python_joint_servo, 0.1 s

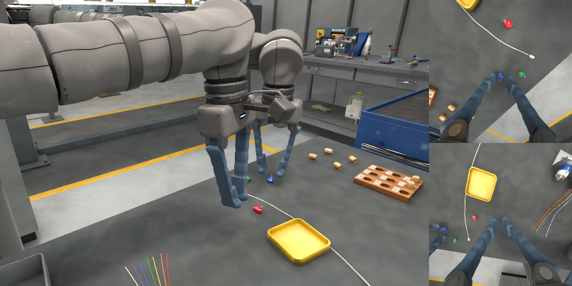R joints 85 10 -82 64 -140 114 36, 652 -35 85, 10 -4 -99, -34 -94 0, 8. L joints 87 14 -92 44 -122 103 -105, 708 167 38, 0 0 -100, -98 21 0, 26. Camera 711 -444 359, -20 90 -40, 98 22 0
right.servo_j([1.491, 0.176, -1.431, 1.122, -2.449, 1.981, 0.624])
right.gripper.move(0.008)
left.servo_j([1.512, 0.251, -1.610, 0.759, -2.135, 1.799, -1.830])
left.gripper.move(0.026)

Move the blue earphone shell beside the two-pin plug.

right.gripper.move(0.009)
left.servo_j([1.508, 0.252, -1.610, 0.761, -2.136, 1.793, -1.830])
